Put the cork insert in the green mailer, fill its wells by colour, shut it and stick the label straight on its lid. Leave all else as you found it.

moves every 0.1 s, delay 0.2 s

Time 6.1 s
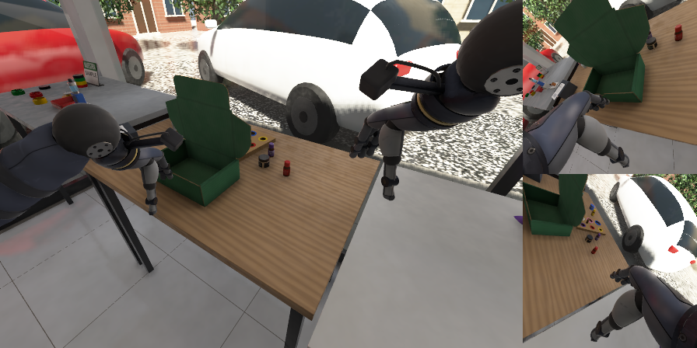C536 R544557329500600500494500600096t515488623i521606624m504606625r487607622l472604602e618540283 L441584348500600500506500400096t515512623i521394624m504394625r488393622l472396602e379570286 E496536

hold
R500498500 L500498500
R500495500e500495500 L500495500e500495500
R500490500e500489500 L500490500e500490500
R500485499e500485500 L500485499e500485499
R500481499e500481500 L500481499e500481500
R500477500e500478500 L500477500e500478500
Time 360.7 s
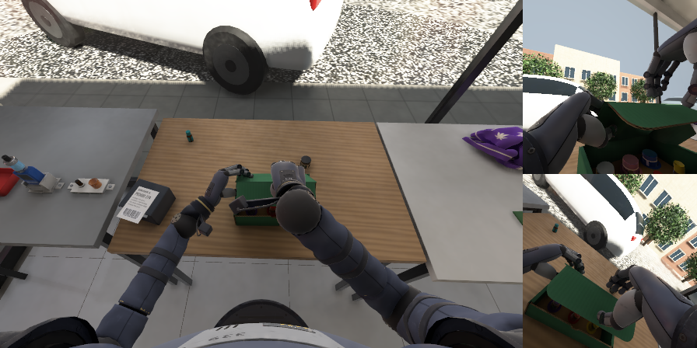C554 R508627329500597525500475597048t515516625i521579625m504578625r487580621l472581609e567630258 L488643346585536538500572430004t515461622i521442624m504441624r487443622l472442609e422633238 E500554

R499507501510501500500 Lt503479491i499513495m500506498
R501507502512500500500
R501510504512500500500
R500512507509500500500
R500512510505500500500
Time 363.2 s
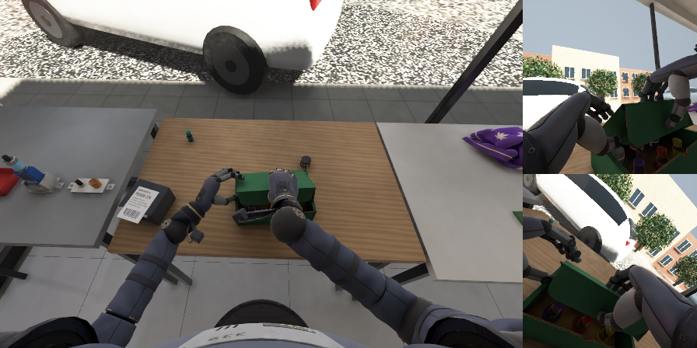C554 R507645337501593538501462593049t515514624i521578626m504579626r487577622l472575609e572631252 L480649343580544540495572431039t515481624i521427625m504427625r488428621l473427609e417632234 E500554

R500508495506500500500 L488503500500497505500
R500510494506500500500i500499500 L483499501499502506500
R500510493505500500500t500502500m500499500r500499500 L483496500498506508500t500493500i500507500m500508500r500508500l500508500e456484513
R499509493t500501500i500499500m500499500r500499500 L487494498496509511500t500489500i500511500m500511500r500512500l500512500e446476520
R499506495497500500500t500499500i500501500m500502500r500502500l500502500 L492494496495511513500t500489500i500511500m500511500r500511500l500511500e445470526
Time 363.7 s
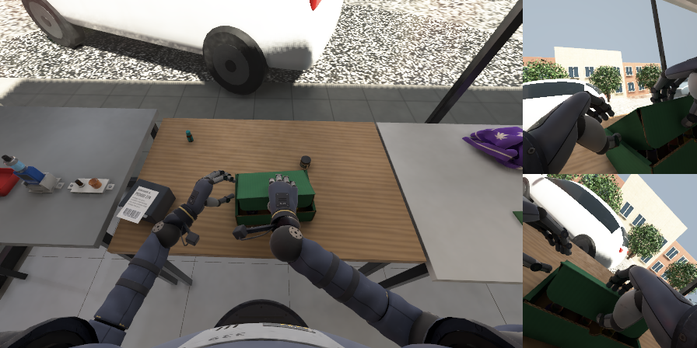C554 R507649334501587549502451587052t514511625i521578626m504579626r487577622l472575609e574631246 L472651343573552544492571430034t515478624i521429625m504429625r487428622l473427609e412630232 E500554

R500504496492500500500i500501500 L497494495495511514500t500498500i500501500m500501500r500504500l500504500
R500502498491500501500t501500500i500502500m500502500r500503500l500503500 L501495495495511515500t501490497i499505498m500502499r500502500l500502500
R500501498492500500500t500498500i500502500m500502500r500503500l500503500e499499508 L503495495495512515500t500499500i500501500m500500501
R500500498492500500500t500497500i500506500m500504500r500507500l500511500 L503494494495512514500t501491497i500506499m500504499
R500500497493500500500t500498500i500505499m500504499 L503495494495511514500t501485494i500509497m500505498
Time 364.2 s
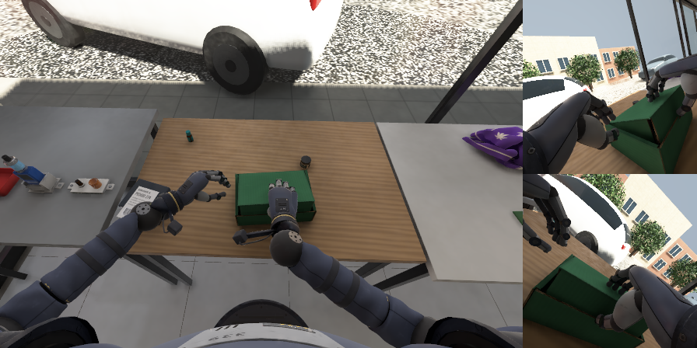C554 R507652332501590544502456590057t514510625i522581626m504582626r487579622l472577609e574631245 L469648341566570527465561429014t515468624i521438625m504439625r487440622l473438609e384612249 E500554

R500501496494500500500t501497500i499507499m500505499r500506500l501508499 L504495493495511514500t500501500i500499500m500501499
R500502494495500500500i499503500m500503499l501503499 L504495493495511514500t500497500i500501500m500501500
R500502492495500500500t501496500i500504500m500504500r500505500l500503499 L504496494495511514500t499508504i500497502m500499502
R501503491495500500500i500502500m500502500l500503499 L505496494495511514500t500500501i500500501m500500501
R500503490496500500500t500496500i500504500m500503500r500505500l500504499 L506496494495512514500t499506502i500498501m500499501
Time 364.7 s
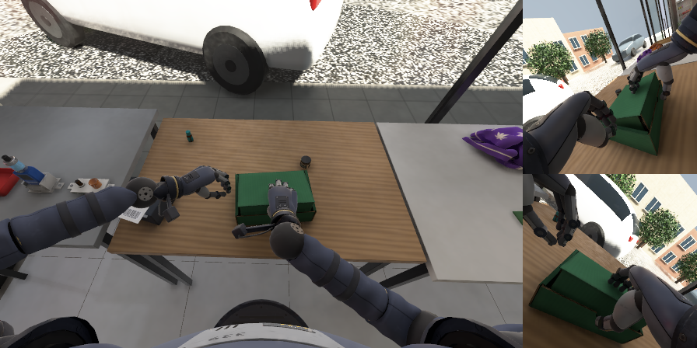C554 R507653329501595532502468595070t515506625i521590625m504591625r487588622l473589609e573631247 L470646336546589507433539437002t516459622i521443624m504442624r487441622l473439609e373589270 E500554

R500503488497500500500i500502500 L506496496495512515500
R500502486497500500500t500496500i500503500m500502500r500504500l500503499 L507497496495511515500
R501502486l500502499 L508498496495511514500
R501502489499500500500m501499500 L515500496495511514500
R500501495i500499500m501497500 L526503495495511514500e530499535
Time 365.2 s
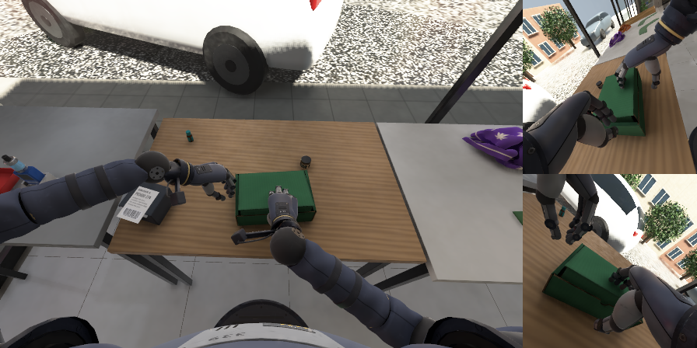C554 R507654323500597525502475597081t515501625i521596625m504598625r487594622l472594607e573632244 L472645333519598491414513451007t515464624i521442625m504442625r487441622l473439609e378585281 E500554

Ri500498500m500496500 L530505497496510512500
Rm500495501 L525505500497507509500
Ri500498501 L515503500498504505500
R500500499m500496501 L506501499
Ri500499500m500496500
